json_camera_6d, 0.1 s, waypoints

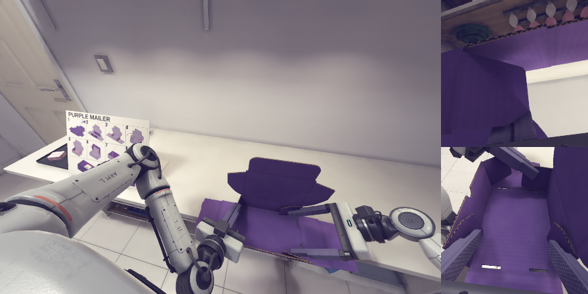R 237 271 480, -74 38 56, 27 -59 76, 108. L 57 216 533, 42 -23 88, -89 -28 36, 2. Base. Head 26 38. Camera 549, 0 -79 -62
{"right": {"position": [0.237, 0.271, 0.480], "rotation": [-0.618, -0.709, -0.339, 0.266, -0.595, 0.758], "gripper": 0.108}, "left": {"position": [0.057, 0.216, 0.533], "rotation": [-0.159, 0.933, 0.322, -0.891, -0.276, 0.359], "gripper": 0.002}, "base": [0.000, 0.000, 0.000], "head": [0.454, 0.665]}

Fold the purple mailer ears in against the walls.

{"right": {"position": [0.293, 0.278, 0.467], "rotation": [-0.619, -0.710, -0.336, 0.268, -0.593, 0.759], "gripper": 0.057}, "left": {"position": [0.058, 0.218, 0.534], "rotation": [-0.165, 0.932, 0.323, -0.888, -0.283, 0.362], "gripper": 0.000}, "base": [0.000, 0.000, 0.000], "head": [0.445, 0.664]}
